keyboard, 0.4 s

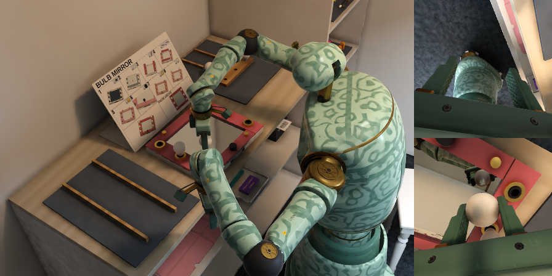R -66 1139 1213, 2 100 -1, 2 -1 -100, 42. L -50 1100 863, -1 100 1, -27 -1 96, 72. Base. Camera 2029, -4 68 73, 100 5 0

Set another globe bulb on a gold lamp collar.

R> a6 s34 q7 x10
